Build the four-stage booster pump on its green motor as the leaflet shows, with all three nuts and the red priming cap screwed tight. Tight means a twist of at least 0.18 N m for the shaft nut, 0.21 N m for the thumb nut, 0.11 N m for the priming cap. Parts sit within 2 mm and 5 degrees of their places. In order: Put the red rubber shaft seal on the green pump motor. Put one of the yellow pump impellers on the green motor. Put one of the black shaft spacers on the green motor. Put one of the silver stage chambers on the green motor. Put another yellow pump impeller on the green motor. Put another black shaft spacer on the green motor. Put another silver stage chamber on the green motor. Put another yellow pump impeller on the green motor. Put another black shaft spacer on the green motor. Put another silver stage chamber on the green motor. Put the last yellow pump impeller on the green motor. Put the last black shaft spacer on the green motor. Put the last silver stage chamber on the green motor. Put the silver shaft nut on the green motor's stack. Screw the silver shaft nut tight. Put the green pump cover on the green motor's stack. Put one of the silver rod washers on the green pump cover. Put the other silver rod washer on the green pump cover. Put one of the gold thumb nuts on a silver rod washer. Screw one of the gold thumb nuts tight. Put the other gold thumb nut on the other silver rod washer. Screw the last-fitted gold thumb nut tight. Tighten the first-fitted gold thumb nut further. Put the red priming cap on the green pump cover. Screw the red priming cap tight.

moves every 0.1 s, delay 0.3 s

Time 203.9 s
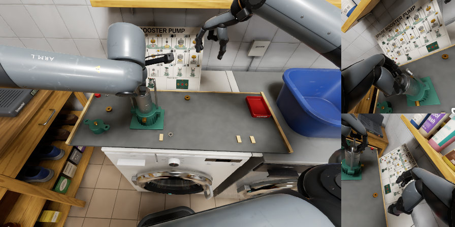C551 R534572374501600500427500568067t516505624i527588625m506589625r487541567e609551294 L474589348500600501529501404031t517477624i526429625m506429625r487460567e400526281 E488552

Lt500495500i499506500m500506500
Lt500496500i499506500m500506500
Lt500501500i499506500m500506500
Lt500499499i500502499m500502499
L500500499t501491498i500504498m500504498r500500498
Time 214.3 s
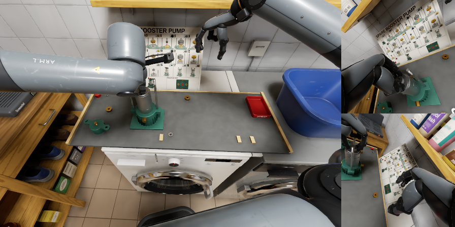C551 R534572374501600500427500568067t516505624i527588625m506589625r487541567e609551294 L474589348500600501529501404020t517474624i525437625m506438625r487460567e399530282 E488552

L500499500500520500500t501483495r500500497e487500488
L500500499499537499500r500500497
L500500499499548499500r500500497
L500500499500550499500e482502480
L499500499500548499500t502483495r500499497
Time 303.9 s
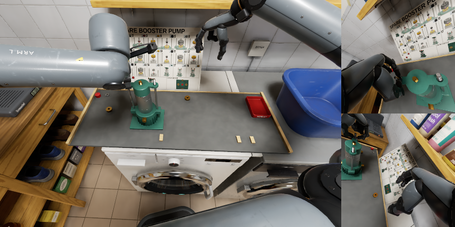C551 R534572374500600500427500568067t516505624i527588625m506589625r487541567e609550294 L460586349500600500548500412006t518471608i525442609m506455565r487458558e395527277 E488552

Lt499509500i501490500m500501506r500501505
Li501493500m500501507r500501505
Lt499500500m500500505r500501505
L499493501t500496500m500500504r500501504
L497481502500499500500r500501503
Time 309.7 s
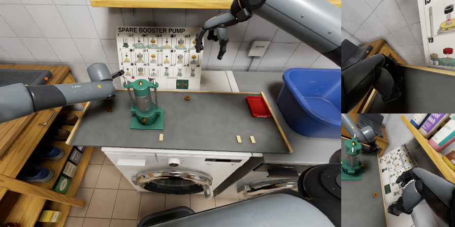C551 R534572374501600500427500568067t516505624i527588625m506589625r487541567e609550294 L415637386500600500573500432005t517471608i525441609m506456568r487460560e402557288 E488552

L516467491500508500500e490478492
L522462488500511500500e489476490
L526460485500513499500e488477488
L529459484500514500500e490477488
L530461483499515500500e492478488
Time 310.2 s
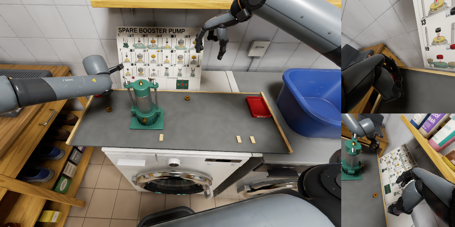C551 R534572374501600500427500568067t516505624i527588625m506589625r487541567e609550294 L420626384500600501567500426005t517471608i525442609m506456566r487459559e398550286 E488552

L532461483499516500500e494479489
L533463482499517500500e495482490
L533463482500518500500e496482490
L533464481500518499500e497482490
L534465481499518499500
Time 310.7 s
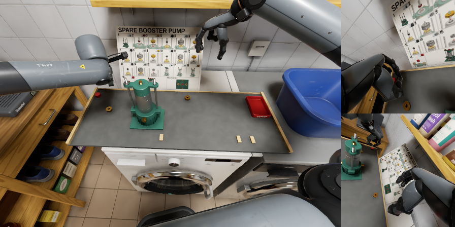C551 R534572374501600500427500568067t516505624i527588625m506589625r487541567e609550294 L435605375500600501545501411005t517471608i525442609m506456566r487459559e393538279 E488552

L534467481499517500500
L535467481499517500500
L537469480499517500500
L538471478500516500500
L539475477500515500500e508486501
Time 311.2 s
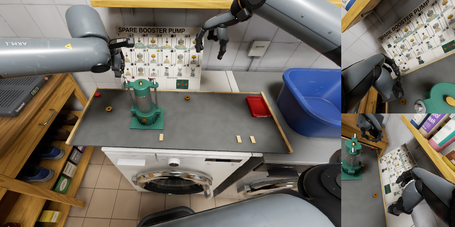C551 R534572374501600500427500568067t516505624i527588625m506589625r487541567e609550294 L454585365500600501513501401005t517471608i525442609m506456566r487459559e392529275 E488552

L541479477500515500500e510486503
L539491479499513500500
L531508483499510499500
L520519489500507499500
L509521495500505500500t502496498r500499499
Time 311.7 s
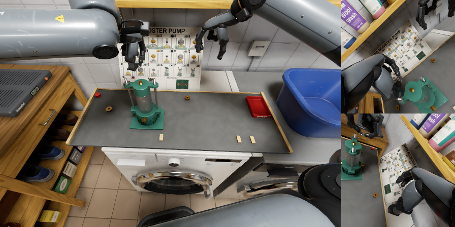C551 R534572374501600500427500568067t516505624i527588625m506589625r487541567e609550294 L475571353500600501483501401005t517471608i525442609m506456566r487459559e395522275 E488552

L502516498
L500507500500501499500
hold
hold
L500502502
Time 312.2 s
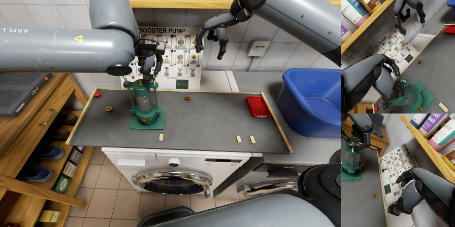C551 R534572374501600500427500568067t516505624i527588625m506589625r487541567e609550294 L484578347500600500471500404005t518471608i525442609m506456566r487458558e397524278 E488552

L500505504501499501500
L500504503
L500502501500500500500
L500503500
L499506499
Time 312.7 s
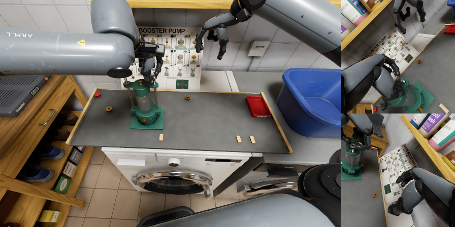C551 R534572374501600500427500568067t516505624i527588625m506589625r487541567e609550294 L484580348500600501471501404005t519471608i525442609m506456566r487458558e397525279 E488552

L500509499
L500511500t500495498i500505498
L500510501
L500507500499500499500
L500504500
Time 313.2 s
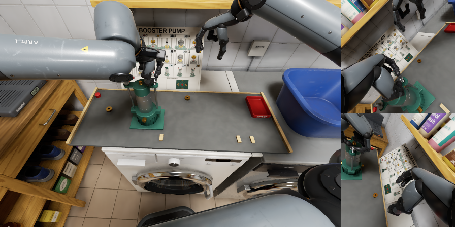C551 R534572374501600500427500568067t516505624i527588625m506589625r487541567e609550294 L484582349500600501471501404005t519471608i525442609m506456566r487458558e397527280 E488552

L500502500500500500500
hold
hold
Lt500498499i500502499
Lt501500500i500501500
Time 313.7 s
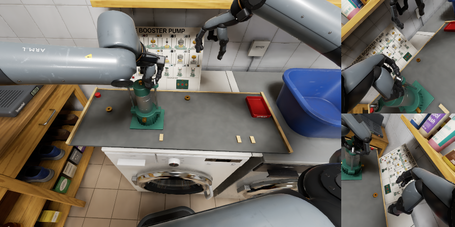C551 R534572374501600500427500568067t516505624i527588625m506589625r487541567e609550294 L484586349501600500471500404005t518471608i525442609m506456566r487458558e397529280 E488552

Lt500501500i500499500
Lt500502500i500498500
L500500500t500503500i500497500
Lt500504500i501494500m500500501r500501501
Lt500508500i501489500m500500505r500501505
Lt499510500i501487500m500500506
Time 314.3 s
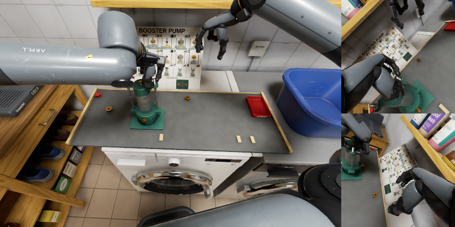C551 R534572374501600500427500568067t516505624i527588625m506589625r487541567e609550294 L484586349500600500471500404006t518472608i525441609m506456566r487458558e397529280 E488552

Lt499506500m500500506r500501506
Lm500500505r500501504
Lt500499500r500501503
Lr500500502
hold
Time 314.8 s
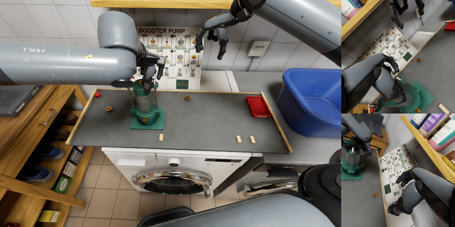C551 R534572374501600500427500568067t516505624i527588625m506589625r487541567e609550294 L484586349500600500471500404024t517482608i526427609m506456571r487459563e397529280 E488552

hold
L498494500e500494497
L496483500e499489494
L487478502500499500500
L472481505499497499500
L460488508499496499500
